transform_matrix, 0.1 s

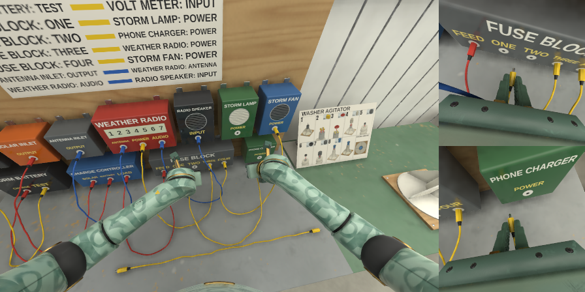R 528 -146 883, 57 9 -82, 17 -98 1, 11. L 481 127 887, 57 11 -81, 18 -98 -1, 11. Base. Head 0 47. Camera 115 0 1476, 68 0 -74, 0 -100 0
right matrix: 0.805 0.172 0.567 0.528 0.145 -0.985 0.094 -0.146 0.575 0.006 -0.818 0.883; gripper: 0.011
left matrix: 0.801 0.183 0.570 0.481 0.144 -0.983 0.114 0.127 0.581 -0.009 -0.814 0.887; gripper: 0.011
base: 0.000 0.000 0.000
head: 0.000 0.826

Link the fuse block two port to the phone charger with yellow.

right matrix: 0.805 0.172 0.567 0.532 0.145 -0.985 0.094 -0.150 0.575 0.006 -0.818 0.883; gripper: 0.000
left matrix: 0.801 0.183 0.570 0.485 0.144 -0.983 0.113 0.123 0.581 -0.009 -0.814 0.886; gripper: 0.000
